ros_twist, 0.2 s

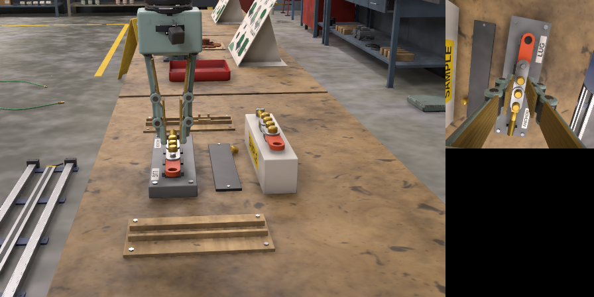R 772 43 947, 0 -1 -100, -100 -4 0, 26. Camera 784 -1058 1303, 8 94 -34, 100 -8 0

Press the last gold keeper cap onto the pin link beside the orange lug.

twist: {linear: {x: 0.108, y: 0.082, z: 0.057}, angular: {x: 0.04, y: 0.18, z: 1.11}}
gripper: {position: 0.031}
